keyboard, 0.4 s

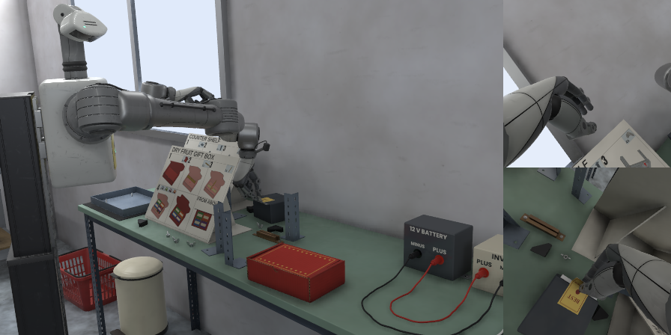R -7 516 1850, 43 86 27, -73 51 -46, 0, tips 17 43 135, 18 58 136, 7 47 80, -11 43 71. L -176 220 2044, 60 77 21, -72 64 -26, 24, tips 15 -31 135, 25 -71 135, 7 -71 135, -11 -43 71. Base. Camera 613, -1 22 98, 100 5 0

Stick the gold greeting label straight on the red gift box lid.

R> a1 r2 s1 thumb 0 12 -4 index 2 -13 -6 middle 0 0 -4 ring 0 0 -3
